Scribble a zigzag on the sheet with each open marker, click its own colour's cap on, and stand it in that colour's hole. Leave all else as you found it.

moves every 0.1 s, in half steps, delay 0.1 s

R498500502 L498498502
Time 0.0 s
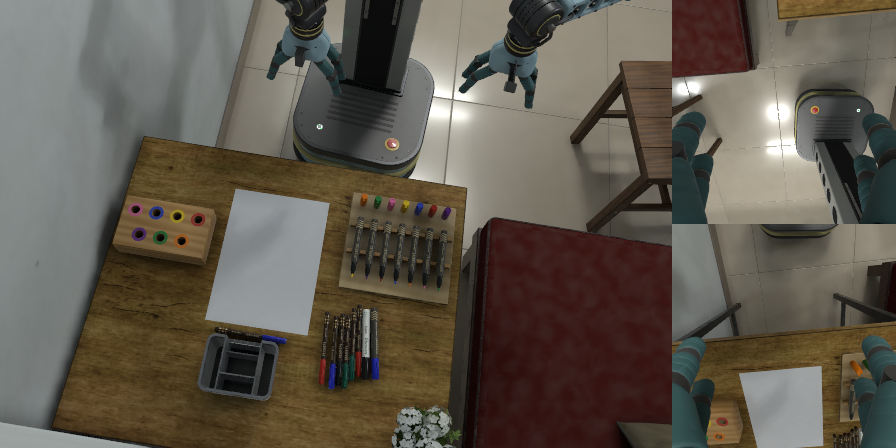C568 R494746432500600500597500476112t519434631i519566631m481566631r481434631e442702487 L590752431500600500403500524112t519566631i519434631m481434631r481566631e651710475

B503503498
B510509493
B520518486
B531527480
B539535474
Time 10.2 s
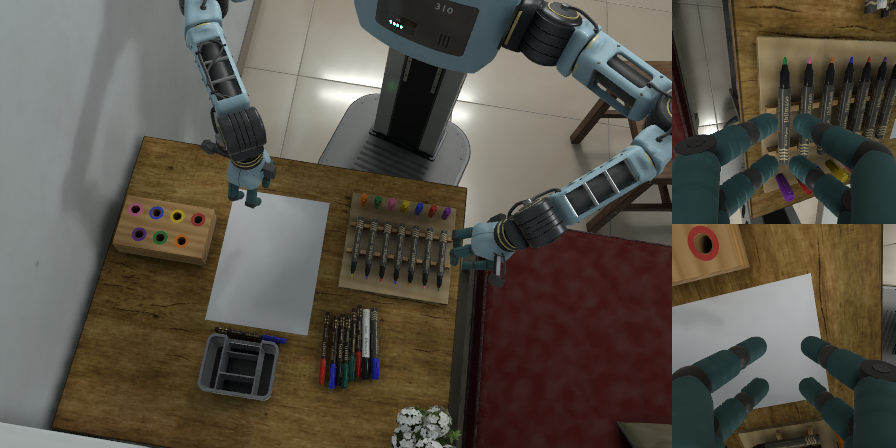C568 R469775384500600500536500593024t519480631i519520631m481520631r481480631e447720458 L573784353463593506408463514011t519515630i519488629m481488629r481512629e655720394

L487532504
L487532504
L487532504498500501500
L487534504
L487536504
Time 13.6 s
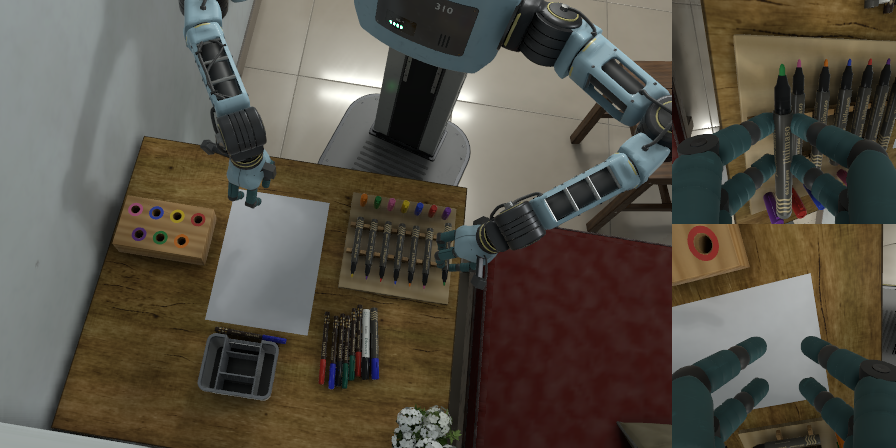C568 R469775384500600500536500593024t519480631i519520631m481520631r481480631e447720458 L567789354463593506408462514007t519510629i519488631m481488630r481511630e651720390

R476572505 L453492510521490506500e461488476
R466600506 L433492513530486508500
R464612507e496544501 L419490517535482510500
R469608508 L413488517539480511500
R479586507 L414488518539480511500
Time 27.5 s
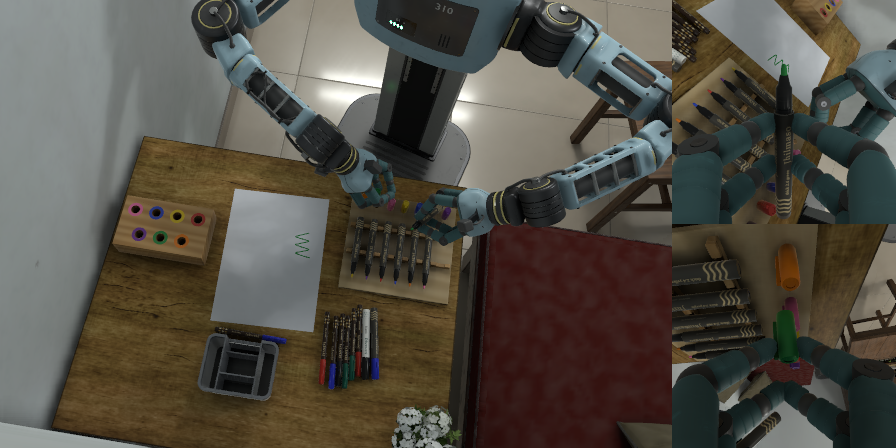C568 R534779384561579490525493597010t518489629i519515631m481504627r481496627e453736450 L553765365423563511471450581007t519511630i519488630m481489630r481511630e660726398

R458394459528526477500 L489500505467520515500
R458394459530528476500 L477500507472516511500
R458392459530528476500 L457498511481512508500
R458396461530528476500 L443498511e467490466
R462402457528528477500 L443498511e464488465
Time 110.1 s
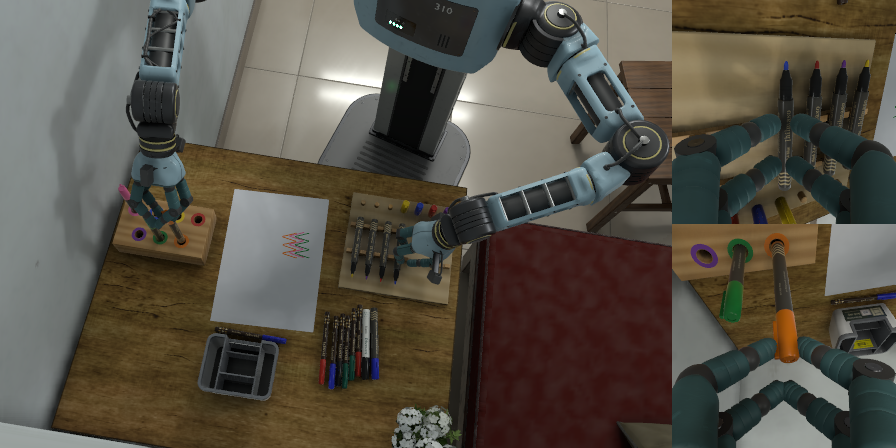C568 R430757359492581442597492476010t518489629i519515631m481504627r481495627e442717468 L547793357463593506408463514006t519512629i519490628m481491628r481509628e638728382

R501508502 L487534504
R501504502 L490528503i500489505m500490504r500510504
L493520504
hold
hold
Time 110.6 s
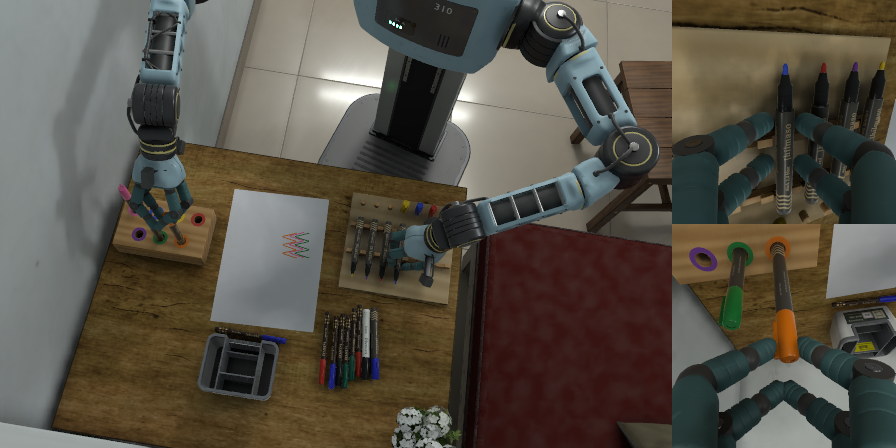C568 R430758359492581442597492476010t518489629i519515631m481504627r481495627e441718468 L545799358463593506408463515016t519516631i519484631m481484631r481516631e635730381

hold
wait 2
Lt500496500i500505500m500505500r500495500
hold
Lt500496500i500505500m500506500r500494500
Lt500493497i500512495m500512495r500488495
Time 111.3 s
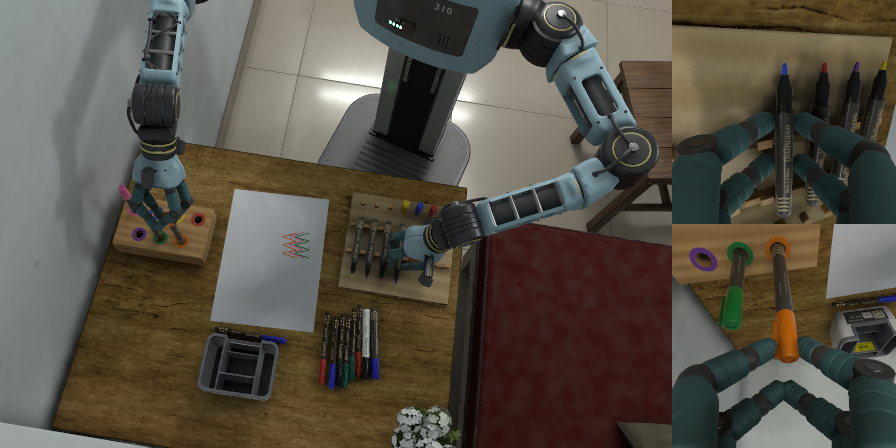C568 R430758359492581442597492476010t518489629i519515631m481504627r481495627e441718468 L545799358463593506408463515012t519514631i519486632m481486632r481514632e635730381

Lt500477487i500535477m500535477r500464477
Lt500464473i500549453m500548453r500451452
R503502503 L501494502t500462469i500550444m500550444r500450443
R503506503 L501486502t500463470i500549445m500549445r500450444
R503516503 L501470502t500464471r500451445
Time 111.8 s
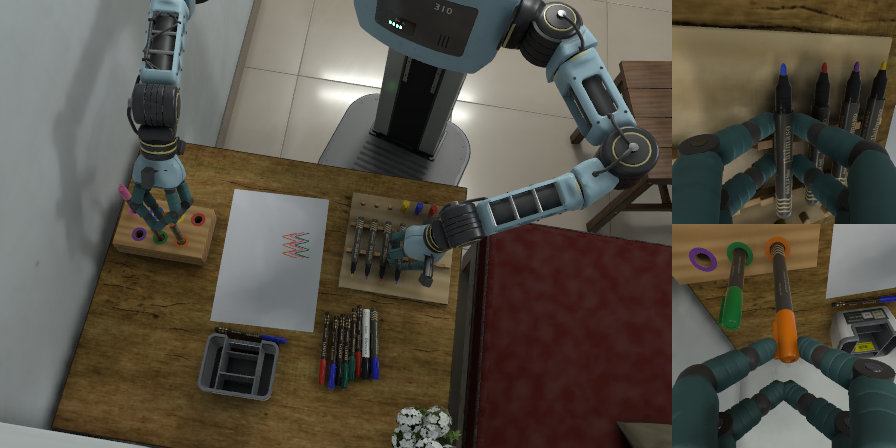C568 R430758359492581442597492476010t518489629i519515631m481504627r481495627e441718468 L545799358463593506408463515007t519511629i519488631m481489631r481511630e635730381

R501528504498500501500 L501454502
R503536503 L500448500
R503536503499500503500 L501454502
R501530504 L501468502
R501520504
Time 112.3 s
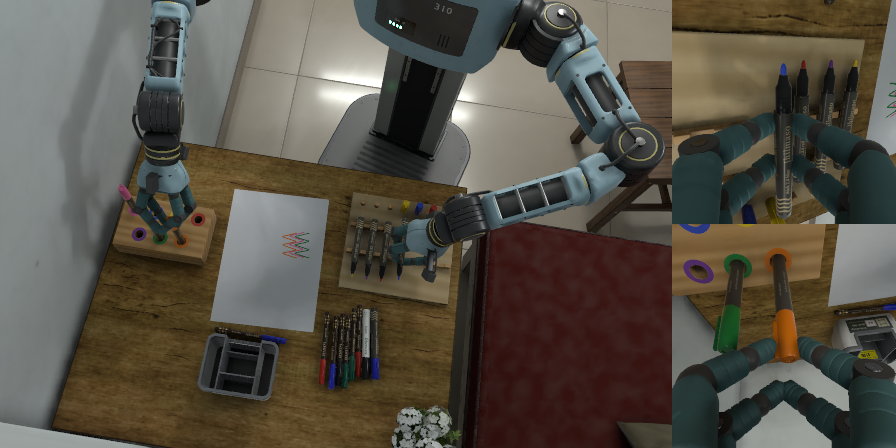C568 R430765359492580441597493476010t518489629i519515631m481504627r481495627e441720469 L545790358463593506408463515007t519511629i519488631m481489631r481511630e636728381

R501512504
hold
hold
hold
Rt500529482i501454462m500465468r500536468 L495498506504498501500
Rt500511495i501481491m500486491r500515491 L490496507509496503500
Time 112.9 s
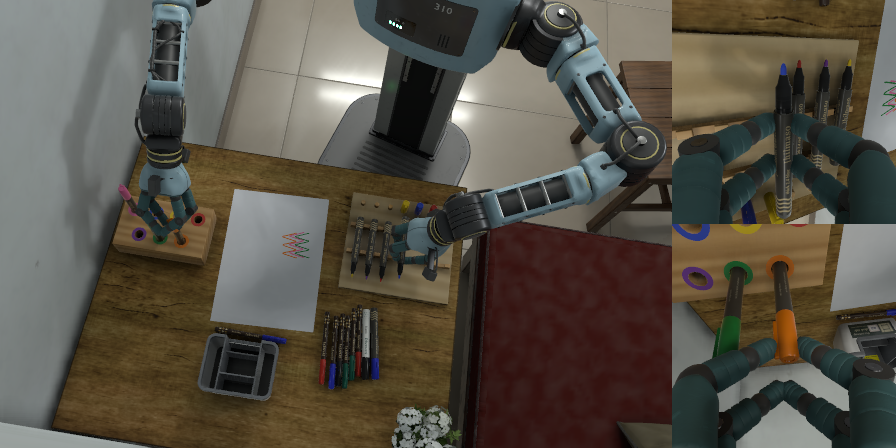C568 R430767360491580441597493476010t518489629i519515631m481504627r481495627e441721469 L545789358463593506408463515007t519511629i519488631m481489631r481511630e636727381

Rt500499500i500501500m500501500r500499500 L479494515514492506500
Rt500497500i500503500m500503500r500497500 L472494519519490507500e481500491
Rt500496500i500504500m500504500r500496500 L467492523523488507500
L465492521525488507500
R501492502 L463492524527488506500
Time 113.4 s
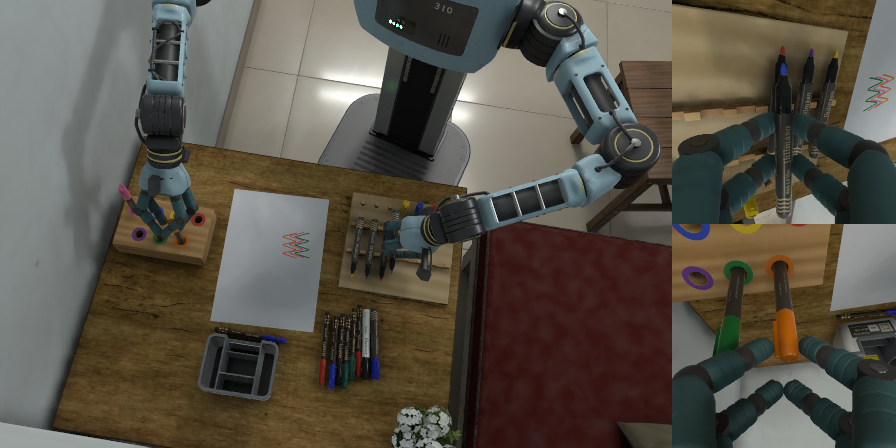C568 R430767360491580441597493476018t518485629i519519631m481508628r481491628e441721469 L539788361459590514409458504007t519511629i519488631m481489631r481511630e633727380

R503482501t500498501m500507502r500493502 L465492523528488508500
R506466505500496500500t500497502m500509503r500491503 L463492524528488508500
R509456508503492501500m500509503r500491503 L465492523526488509500
R517462516508482504500t500498501m500507502r500494502 L463492524526488509500
R526474521513470508500t500498500r500496501 L463492524526486509500
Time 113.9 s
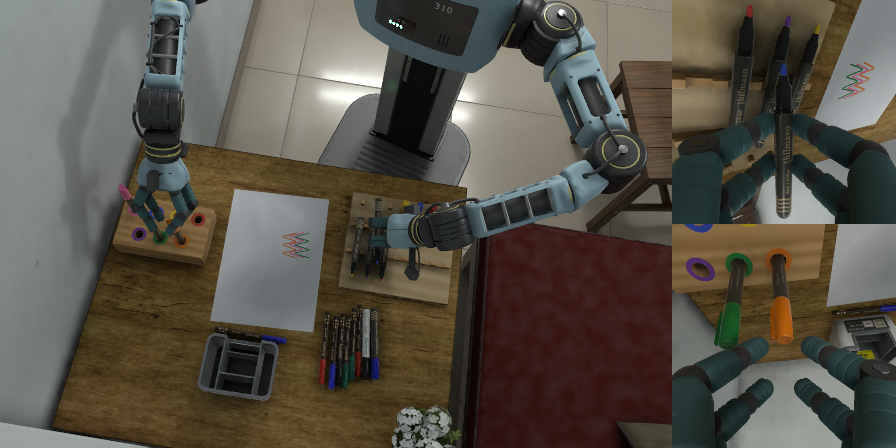C568 R431762360492581442597494479023t518481631i519520631m481517630r481483630e441719469 L531786365453584528412454488007t519511629i519488631m481489631r481511630e629730379

R533488525516462512500 L465494523525486507500
R536496529518456511500t500499500 L465494523525486507500t500464472i500549444m500549444
R539500530518456511500m500501500e503492497 L465492523526488509500
R539502532518454511500e503492497 L463492524528488508500
R539502532519454513500e505490494 L464492526528488508500
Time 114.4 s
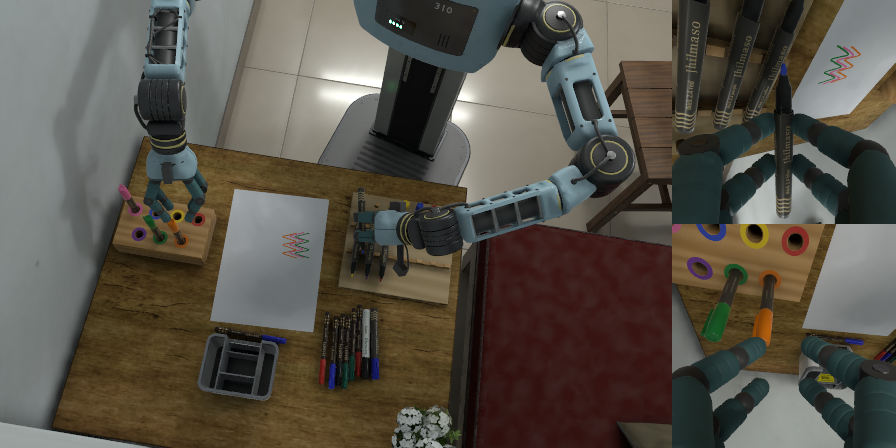C568 R437760365500586449600502503024t518479631i519520631m481520631r481480631e441718470 L524785370446576536416453472007t519511629i519488631m481489631r481511631e625733378

R539502532519454513500 L463492524526486509500
R539502532521456512500 L464496526525488507500
R541502531520456511500 L462500526523488507500
R541502531520454511500 L455510531516492505500
R541502529518454511500 L448520535509494503500e461512497
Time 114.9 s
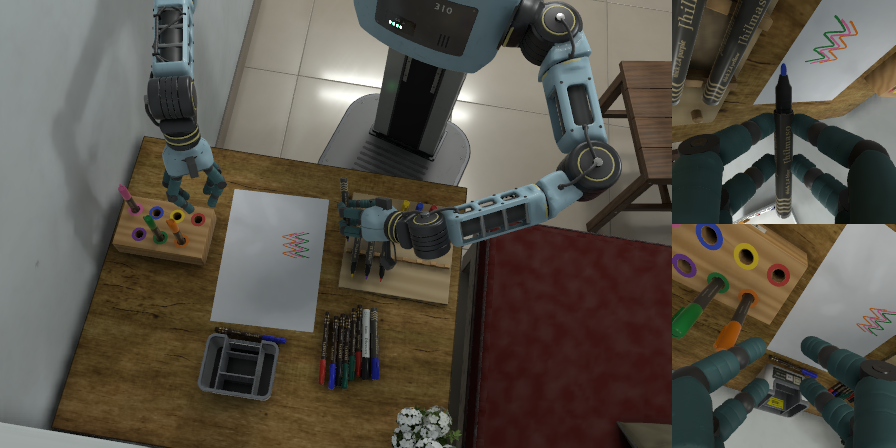C568 R445761372506592462593508535024t518479631i519520631m481520631r481480631e441716469 L516784375439565545421456457007t519511629i519488631m481489631r481511631e621737378

R539502530518454511500 L441530539505498503500
R539504530519456513500 L439534540
R539518530519456513500 L441536539
R538540528519456513500e509502481 L446536536
R533576525520454511500e508516479 L462534526
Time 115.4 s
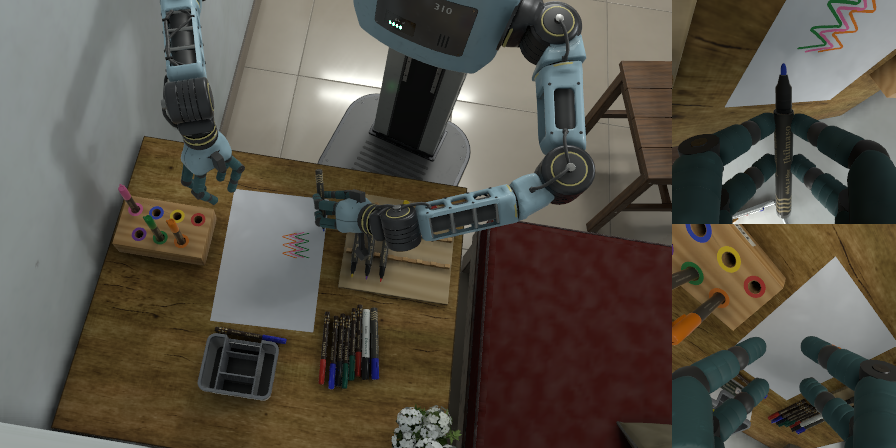C568 R453762378508597477576509565024t518479631i519520631m481520631r481480631e442715467 L504790382437561547423457453007t519511629i519488631m481489631r481511631e611741377

R530606522520454511500e510524472 L476530518
R527626521520454511500 L490520509
R529634518519456513500 L497512505
R524630518516462512500 L503506501
R522618516513468508500 Lt500465473
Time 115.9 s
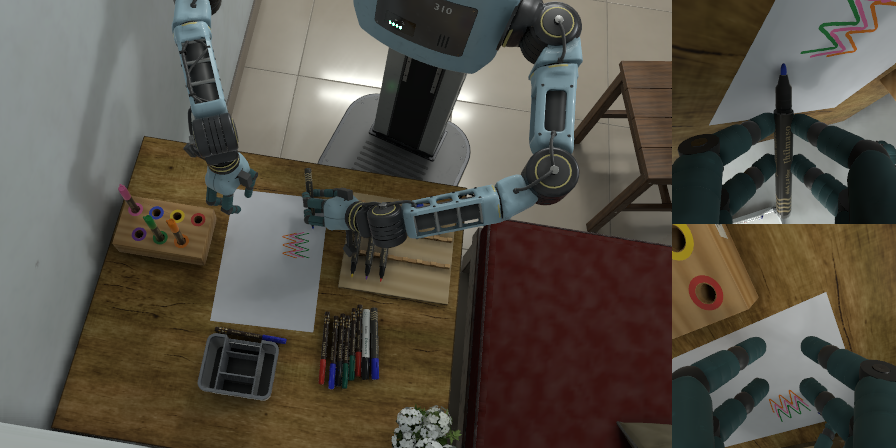C568 R459786383503600495547503588024t518479631i519520631m481520631r481480631e444721462 L498796386436561547423456453007t519511629i519488630m481489631r481511631e606744378

R514592512508478506500
R509566508
R503540503
R503522501
R502510499
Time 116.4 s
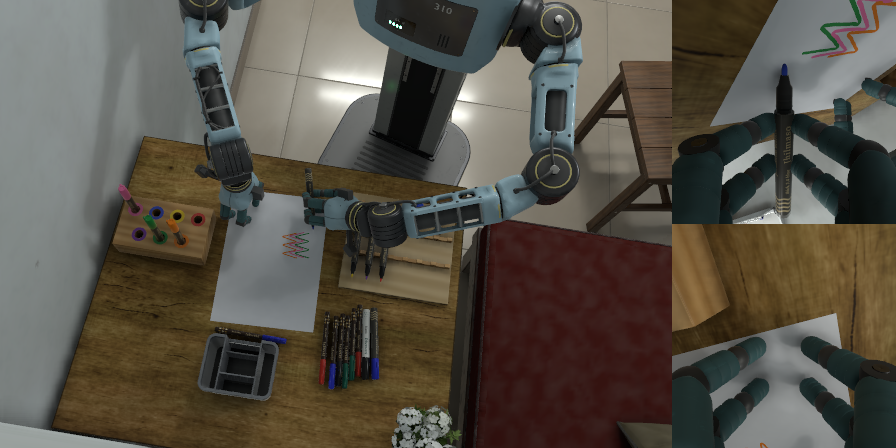C568 R461803385500600500536500593024t518479631i519520631m481520631r481480631e446728458 L498796386436561546423456453007t518511629i519489630m481489631r481511631e606744378

hold
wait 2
Rr500499500
Rt500500501 L483500505
Rm500500501 L454500514
Rr500499501 L443500518
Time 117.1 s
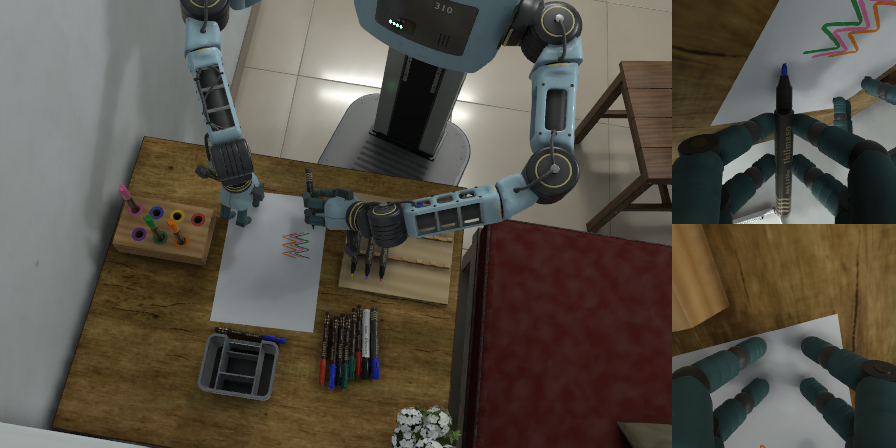C568 R461803385500600500536500593024t518480631i519520631m481521631r481480631e446729458 L498796386436562546423456453007t518511629i519489630m481489631r481511631e605744378

Ri500500501 L455500516
Rt500499500 L496500514
L541500517
Rt500498500 L560500517
L546500513
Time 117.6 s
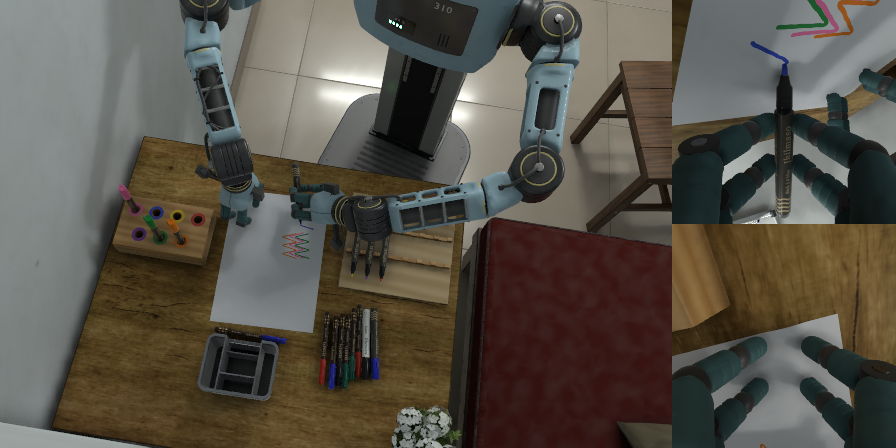C568 R461803385500600500536500593024t519480631i519521631m481521631r481479631e446729458 L493796389436562546423456453007t518511629i519489630m481489631r481511631e601744379

Rt500499500 L505500511
R501506502r500500499 L459500517
R501506502500500500500t500501500i500501500 L443500520
L457500516
Rm500501500 L497500511
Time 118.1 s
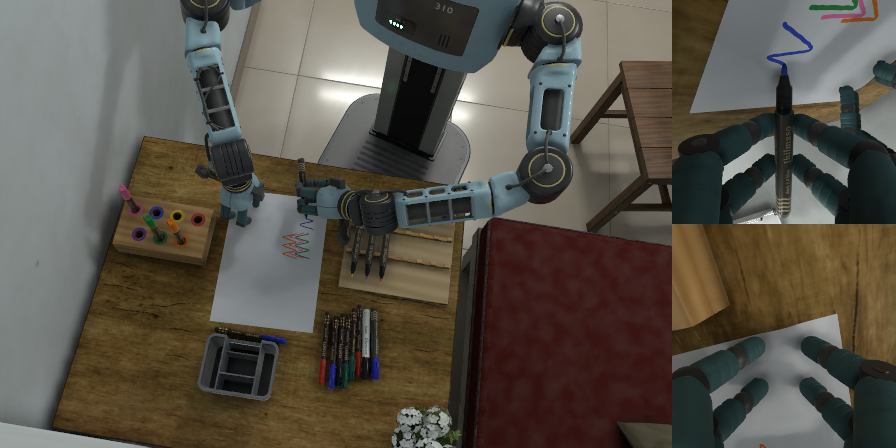C568 R461803385500600500536500593025t519479631i519520631m481520631r481479631e446729458 L493796392436561547423456453007t518511629i519489630m481489631r481511631e601744379

L542500514
Rr500500501 L558500518
L546500513
L506500513
L461500516
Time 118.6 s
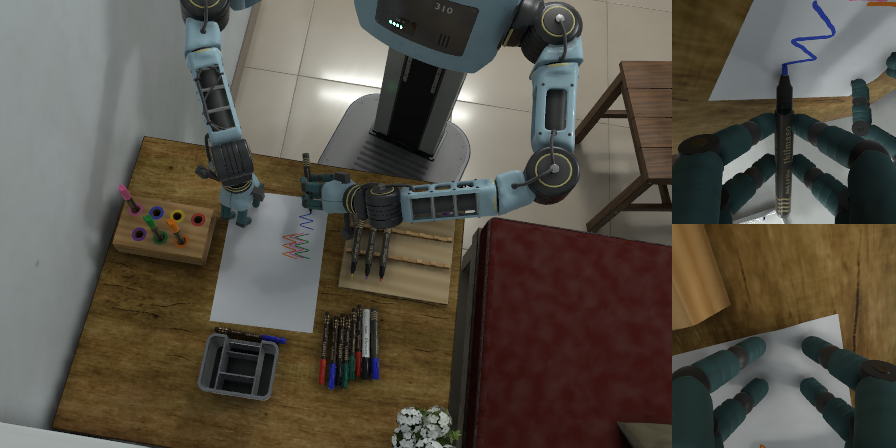C568 R461803385500600500536500593025t519479631i519521631m481521631r481479631e446729458 L497796395436562546424456453007t518511629i519489630m481489631r481511631e607743378

L443500520
L454500514
L495500512
Rt500501500 L541500517
L560500517
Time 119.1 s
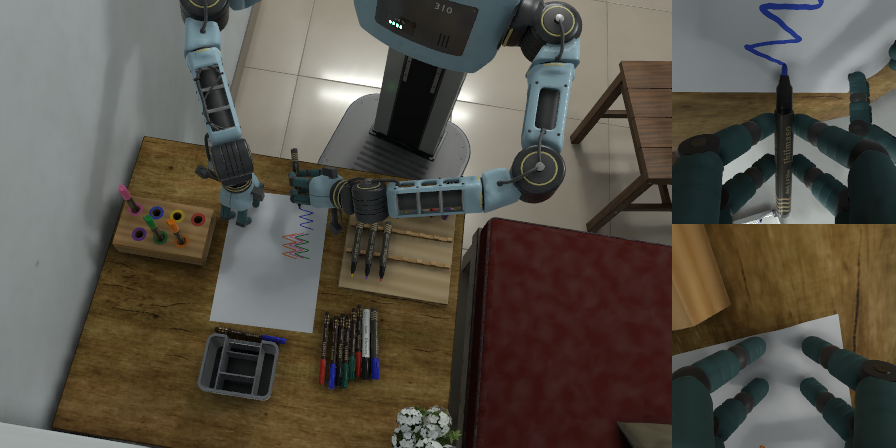C568 R461803385500600500536500593025t519479631i519521631m481521631r481480631e446729458 L491796398436562547423457453007t518511629i519489630m481489631r481511631e600743379

L546500513
Rr500499500 L523492506
L507478502
R501502504 L513458496496502501500t500465474m500549443r500451444e513470494
R501494504i500500501 L531438486489508504500
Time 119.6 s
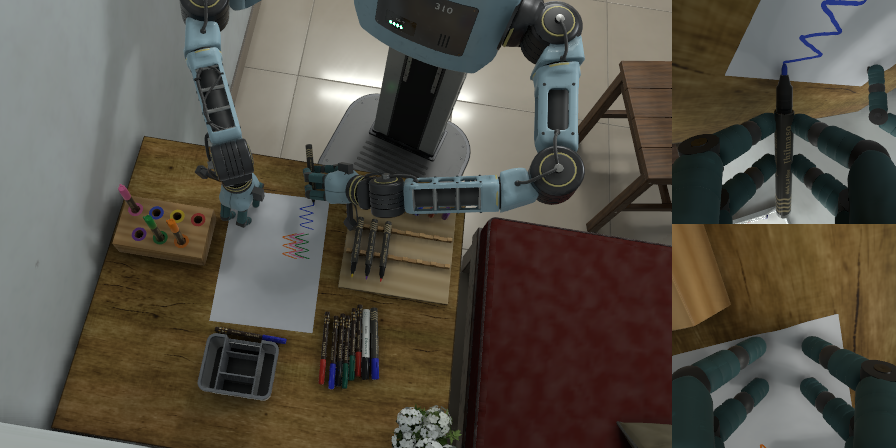C568 R461803385500600500536500593025t519479631i519521631m481521631r481480631e446729458 L498795400436561546424456453007t518511629i519489630m481489631r481511631e608742378

R505474503e500482500 L554428473478514509500e527468494
R509444501499500498500 L577426464470518511500e580458500
R530424501498498492500i500499500 L593430456463522516500e597460508
R559426501495496485500t500499500 L603432453461524516500
R589444502493494477500i500500499m500499500 L604434451459526517500
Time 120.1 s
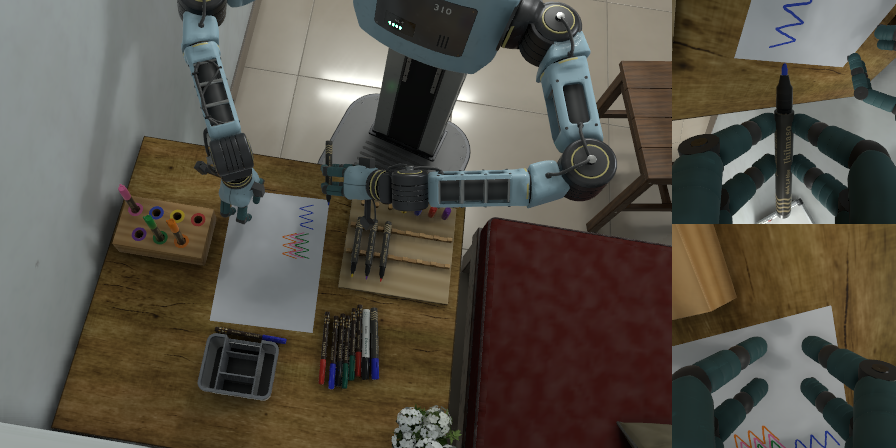C568 R463796385501600499535500594024t519480631i519521632m481521631r481479631e446725459 L509782394436565542423446467007t518511629i519489630m481489631r481511631e620733377

R611462499491492471500 L604436449461526516500
R623472499490490468500 L604436449459526517500
R632478499491490465500 L604438449459526517500
R634478500491490463500e508510487 L604444449459524515500
R634480500491490463500 L604458449459524515500
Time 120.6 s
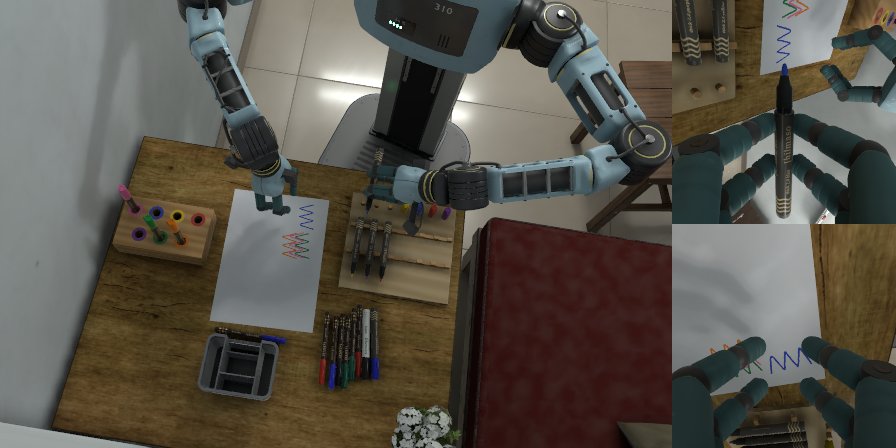C568 R485787385520598494530499595025t519479631i519521631m481520631r481479631e446725459 L531768383435568534427431499007t518511629i519489630m481489631r481511631e641728384

R632480501489490464500 L604476451460526514500
R632480501489490464500 L604492451461526516500
R632480501489490464500 L604502451459526517500
R632482501491492465500e524526469 L602506450459524517500
R630486499493494471500e530520463 L602506450459524515500
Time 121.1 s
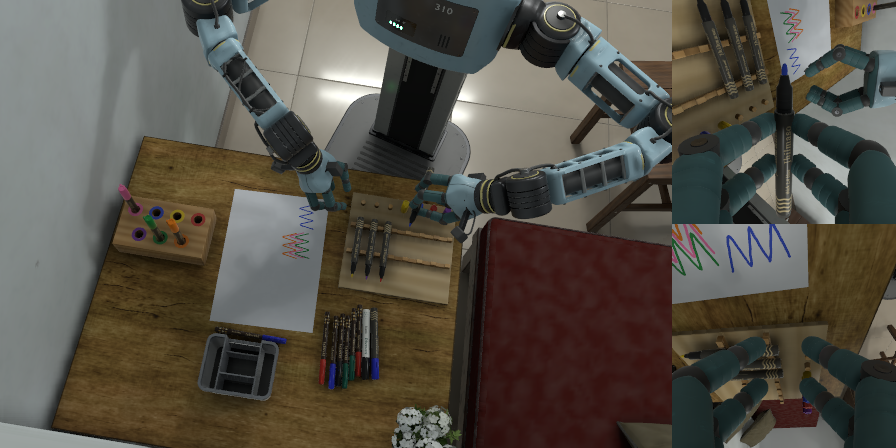C568 R510783385542590491523499597025t519479631i519521631m481520631r481479631e448728455 L550763374432569526437428528007t518511629i519489630m481489631r481511631e657728396

R625494499493494477500e536516460 L600506452460524514500
R620506501e544514453 L589508458464522513500
R615512500e550512451 L572506467472518511500
R611516501499500496500e555506449 L545502478481512506500
R607516500 L524500490
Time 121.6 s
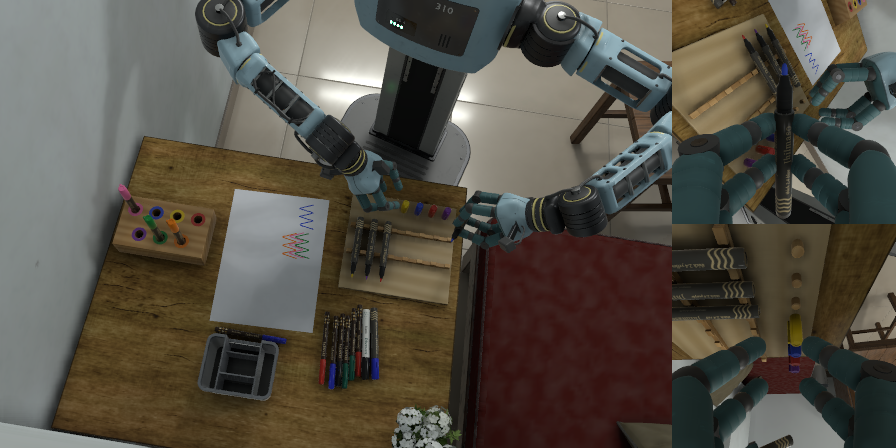C568 R539782384557582489519500598025t519479631i519521631m481520631r481479631e456731446 L572765363428567518453434559007t518511629i519489630m481489631r481511631e667728407

R594516500
R573512500 L501498502498500501500
R549508502
R524504503
hold
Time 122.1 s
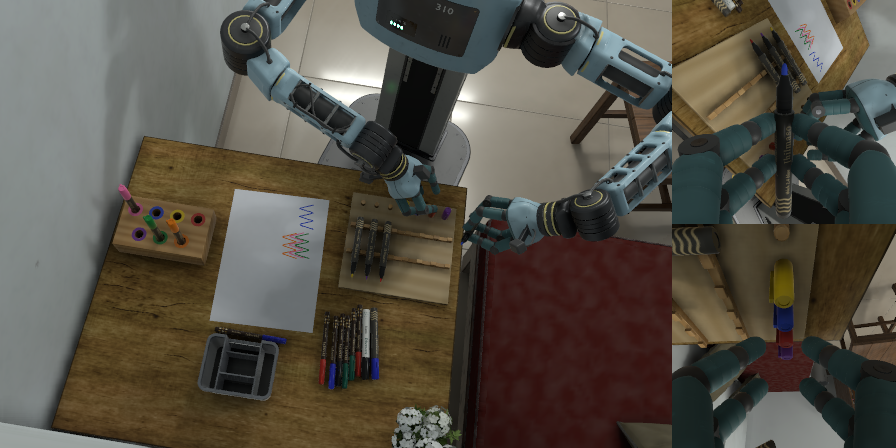C568 R558785384558581489519500598025t519479631i519521631m481520631r481479631e467732438 L575765361428567517456436563007t518511629i519489630m481489631r481511631e668728408

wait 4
Lt500465475m500549442r500451443
R497498503 L497498503
hold
hold
hold
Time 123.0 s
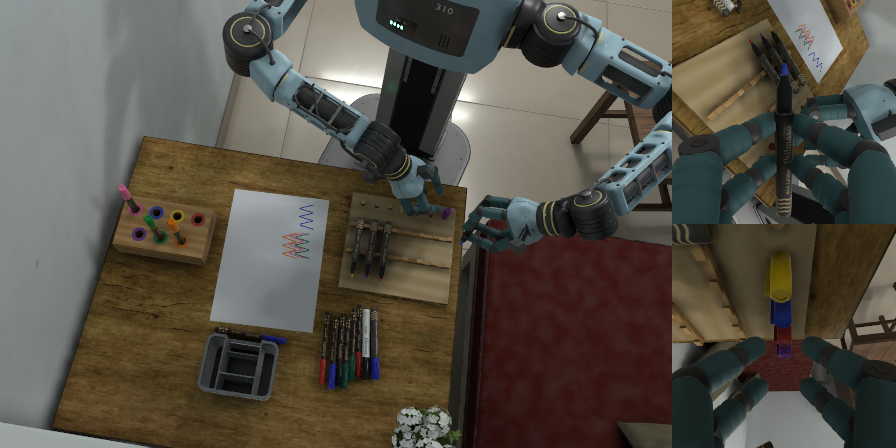C568 R559785384558581489519500598025t519479631i519521631m481520631r481479631e467732438 L575765361427567516456436563007t518511629i519489630m481489630r481511631e667728408

hold
R498508501
R498518501
R500532500
R501538502
R501534502
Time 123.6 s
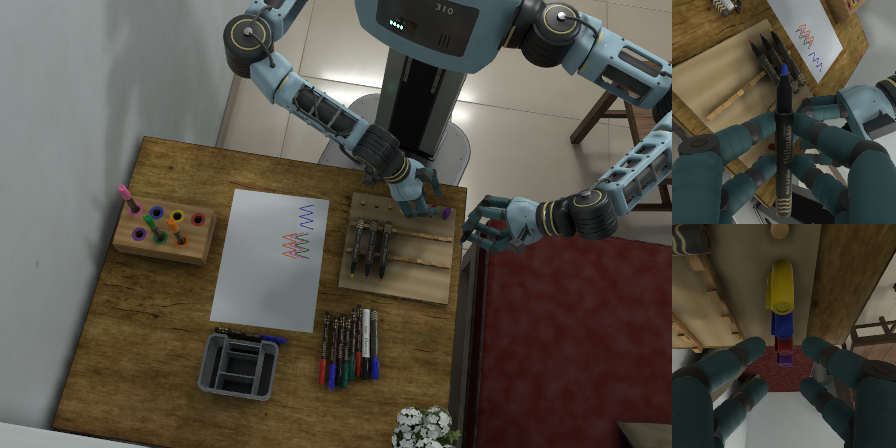C568 R559789384558581489519500598025t519479631i519521631m481520631r481479631e468734438 L575765361427567516456436563007t518511629i519489630m481489630r481511631e667728408

R499524503e504508499
hold
R499504503
hold
hold
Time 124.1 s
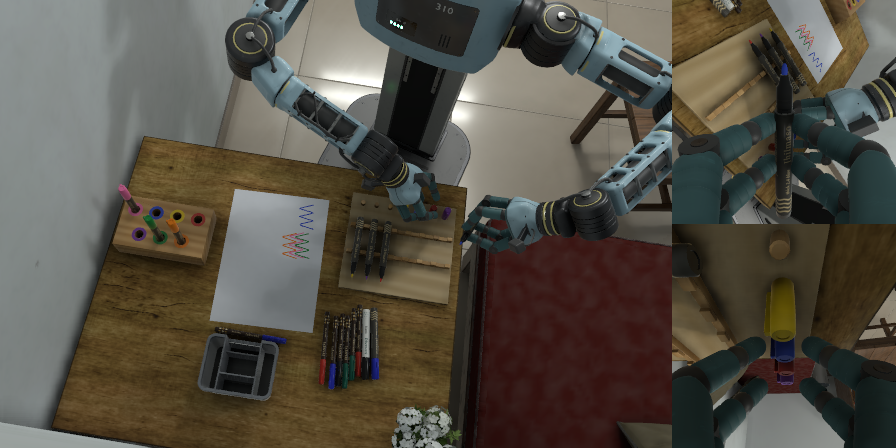C568 R558793384558581489519500598025t519479631i519521631m481520631r481479631e468736438 L575765361427567516456436563007t518511629i519489630m481489630r481511631e667728408

hold
Rt500505500i500495500m500495500r500505500
hold
Rt500505500m500495500r500505500
Rt500505500i500495500m500495500r500505500
Rt500502499i500498499m500497499r500502499
Rt500504498i500493497m500493497r500507497
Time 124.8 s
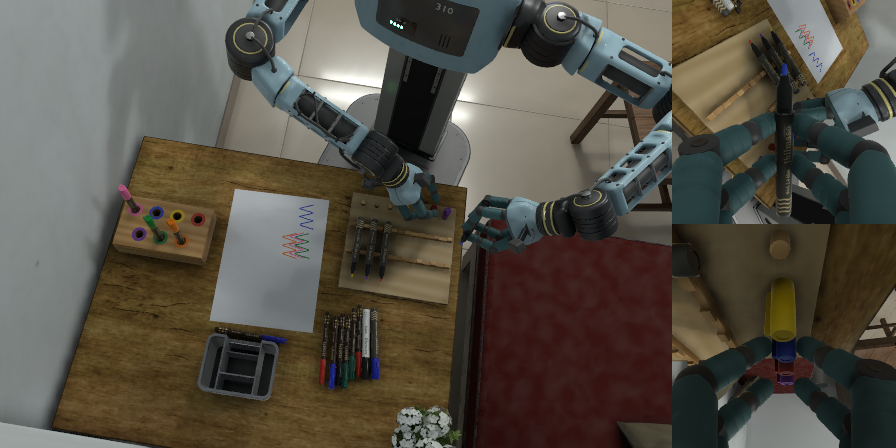C568 R559793384558581489519500598016t519484631i519517631m481515631r481484631e468736438 L575765361427567516456436563007t518511629i519489630m481489630r481511631e667728408

Rt500507497i500488495m500490495r500510496
Rt500508497i500487495m500490496r500511496
hold
Rt500508497
hold
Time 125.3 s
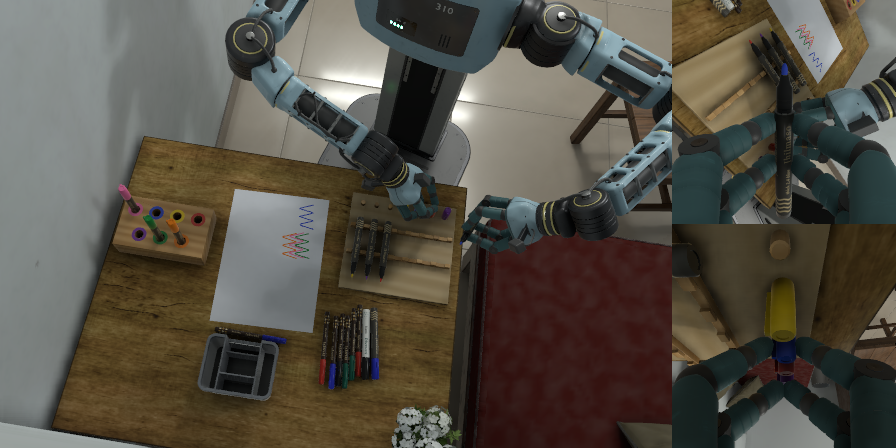C568 R559793384558581489519500598013t519486630i519515630m481506628r481493628e468736438 L575765361427567516456436563007t518511629i519489630m481489630r481511631e667728408

Rm500496498
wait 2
R499490503t500518492i500473486m500481489r500518489 L499500503494502502500
R499480503t500531481i500456467m500465471r500535471 L501500502489506504500t500466476
R496462501499502498500t500538470i500449448m500458454r500542454 L501500504480512508500
R492446496503504497500t500538470i500450447 L501498504472518511500
R481426487510510493500t500537471i500449446r500542454 L499498504467520515500
R470412478517516486500t500536472e487476506 L499498503463522516500
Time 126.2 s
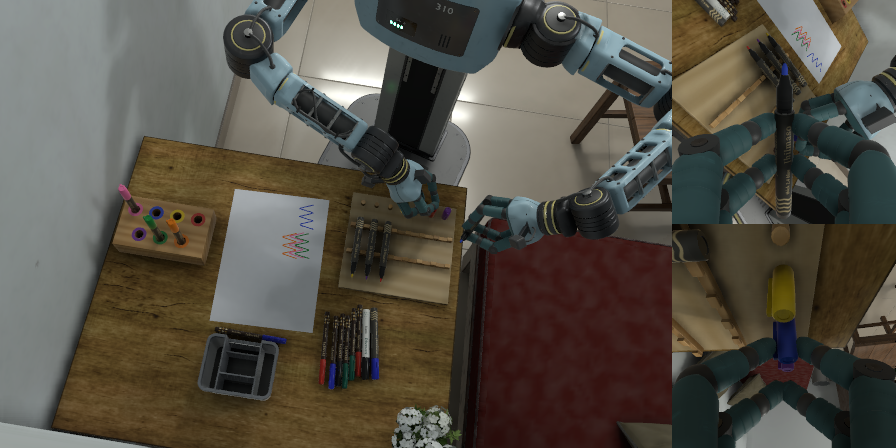C568 R558788384558581489520499598010t519488629i519514630m481503627r481495627e467734438 L575765361426566514462441571007t518511629i519489630m481489630r481511631e668728410

R459402469524522482500e484474509 L499500503461522516500
R453398464527524479500 L499500503460522514500
R450394459528526477500 L491498505466520513500
R450394459528528477500 L480498508472518511500
R450394459528528477500e500476500 L459498511481512508500
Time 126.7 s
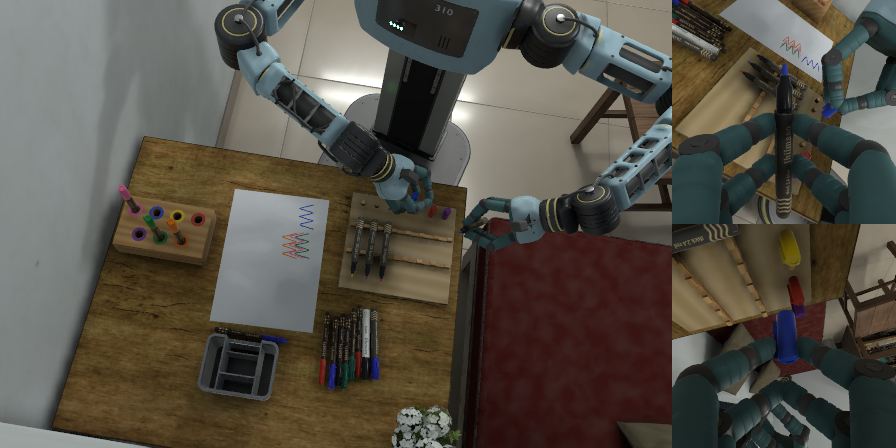C568 R551768377566575492533481593010t519488629i519514630m481504627r481495627e464729440 L575765361421561509479460589007t518511629i519489630m481489630r481511631e670728413

R450396461528528477500e502472499 L439500513489506505500
R452402460530528476500 L427498514
R456414459530528476500 L425500515
R467436454528528477500 L437498513
R478460448528528477500 L454498512
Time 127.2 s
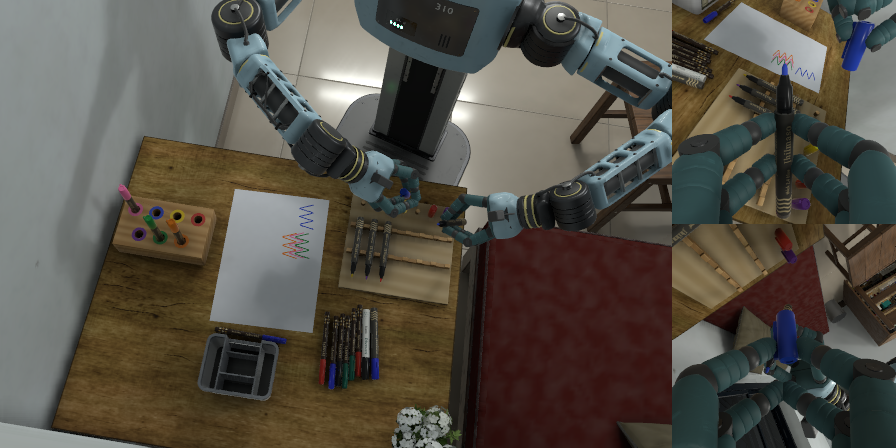C568 R541747368576565493545456577010t519488629i519514630m481504627r481495627e465724440 L563765363419559508486467593007t518511629i519489630m481489630r481511631e667728407

R487482445528528477500 L473498508
R493492444528528477500
R496500447527526479500
R499504450525526480500
R506512465520520483500
